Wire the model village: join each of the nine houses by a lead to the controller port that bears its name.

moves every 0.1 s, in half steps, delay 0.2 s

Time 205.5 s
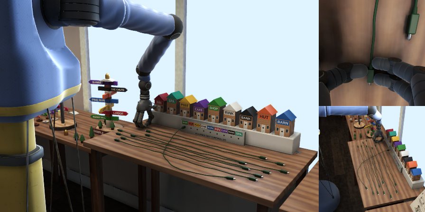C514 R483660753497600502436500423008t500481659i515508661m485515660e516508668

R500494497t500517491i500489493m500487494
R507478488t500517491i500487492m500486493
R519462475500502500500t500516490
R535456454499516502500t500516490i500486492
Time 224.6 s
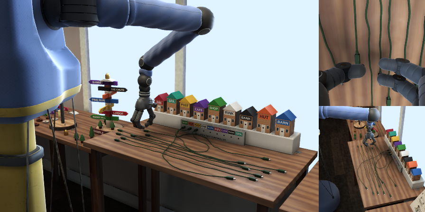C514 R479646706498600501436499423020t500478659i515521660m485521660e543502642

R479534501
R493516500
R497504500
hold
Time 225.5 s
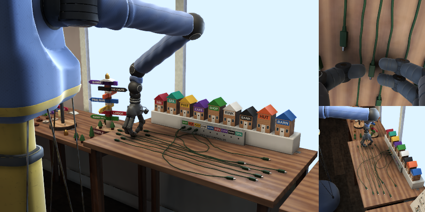C514 R471655709498600502442500419020t500478659i515521660m485521660e538507647

R494514498
R497514498
R498510499
R497506500
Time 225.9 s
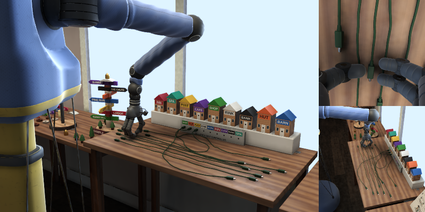C514 R470658708497600501439499421020t500478659i515521660m485521660e537509648

R498502499
hold
R498498499
hold
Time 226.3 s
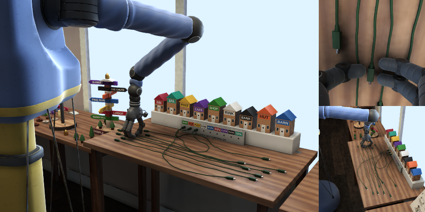C514 R470659709497600502439499421020t500478659i515521660m485521660e537510648

Rt500504500i500496500m500496500
R498500499503500500500i500495500m500495500
R497500500t500504500i500495500m500495500
Rt500503500i500495500m500495500
Rt500503500i500495500m500495500
Rt500503500i500495500m500495500
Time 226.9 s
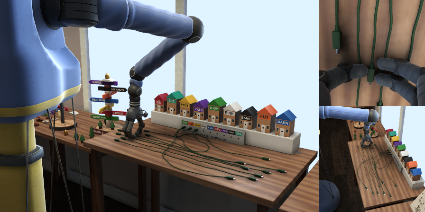C514 R470659709497600503439500421012t500482658i515517660m485516660e537510647

Rt500499500i500495500m500500499
Rt500498500i500495501m500501500
hold
Rt500501500i500501500
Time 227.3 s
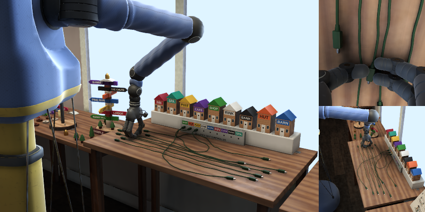C514 R470659709497600503439500421007t500483659i515512660m485513660e537510647

Rt500506498i500497498m500495498
Rt500505498i500498498m500496498
R501498498i500497499
R512482494t500504498i500496499m500496498
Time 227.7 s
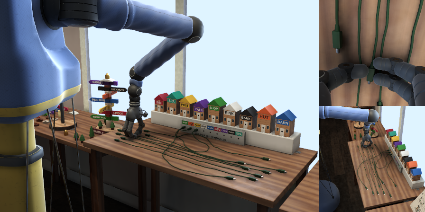C514 R470659709497600502439500421006t500484658i515511659m485513660e537510647

R527466488500504500500
R553458483499514502500t500505498i500496498m500495498e536472460
R577460478496526502500e545474444
R589468480496538502500t500506497i500495498m500494498e547484435
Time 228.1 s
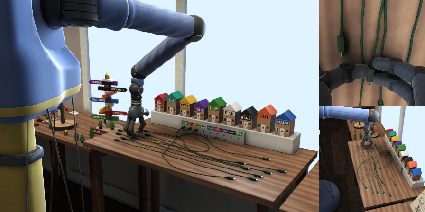C514 R474655707497600503437500422005t500484658i515511660m485513660e542506642

R591474484498546503500e544490436
R588478487496550505500t500507496i500494497m500494497e539494439
R584480489496552505500e535498441
R579482490496552505500t500509495i500493496m500493496e531498443
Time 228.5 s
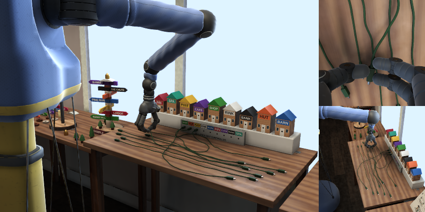C514 R494649704495600502417497444005t500484658i515510660m485512660e552503628

R579484490496552505500
R579486485498552506500
R579490480498552506500t500510495i500492496m500492496
R578496474499552504500
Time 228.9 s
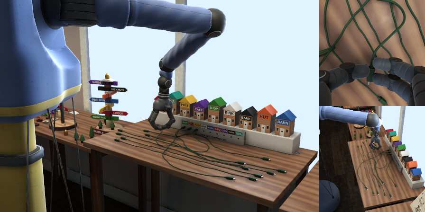C514 R511646702491600502402492480004t500485658i515510660m485512660e559503615

R576498473501552506500t500511494i500491495m500491495e524506435
R578502471501552506500e522506436
R581504474501550506500t500512493i500490494m500490495e519508436
R585510477502548504500e514514445
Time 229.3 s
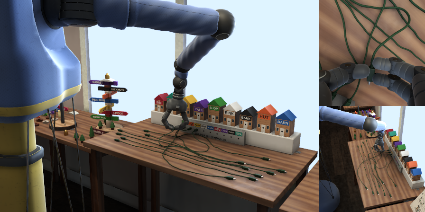C514 R529646696488599505403487519004t500485659i515510660m485512660e565504601

R592516482502546504500e510516457
R586518500503534502500t500513492i500489494m500488494e503514482
R573520510502520501500e497516508
R550514521503510500500t500514491i500488493
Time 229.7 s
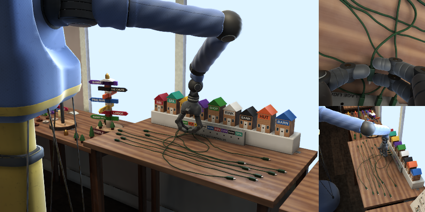C514 R548649693487599510416483551004t500485659i515510660m485512660e567506592

R530506520
R513502510t500515491i500487493m500487493
R503498502
Rt500516490i500487492m500486493
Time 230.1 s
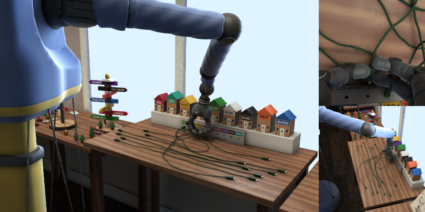C514 R558652696487598512419482556004t500485659i515510661m485512660e566507594

hold
R497496498t500517489i500486491m500485492
hold
R496496499
